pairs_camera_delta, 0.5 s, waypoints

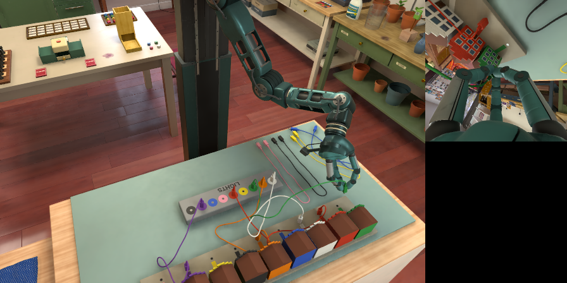R 396 131 928, 26 95 19, 80 -32 51, 2, tips 0 -13 152, 2 1 150, -12 7 153. Base. Camera 1708, 0 -72 -70

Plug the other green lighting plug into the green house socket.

position x=+3 y=+39 z=+38 rotation rx=-1.9 ry=-11.9 rz=+2.8 grip=-2 thumb thumb_x=-1 thumb_y=+13 thumb_z=-7 index index_x=+0 index_y=-1 index_z=+0 middle middle_x=+14 middle_y=-14 middle_z=-10 | base forward=+0 left=+0 turn_left=+0.0
